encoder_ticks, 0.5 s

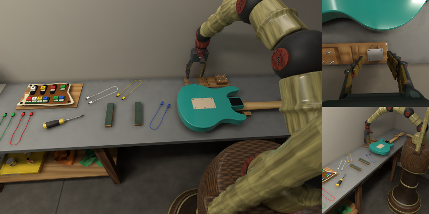R joints -5 55 18 62 0 45 4, 761 64 75, -1 0 -100, -2 100 0, 78. Torso joints 392. Base. Camera -89 362 832, 62 -7 -78, -7 -100 3
1993,2678,2251,2758,2050,2555,2091,78,392,0,0,2048

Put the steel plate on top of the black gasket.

1993,2715,2258,2737,2049,2527,2091,75,392,0,0,2048
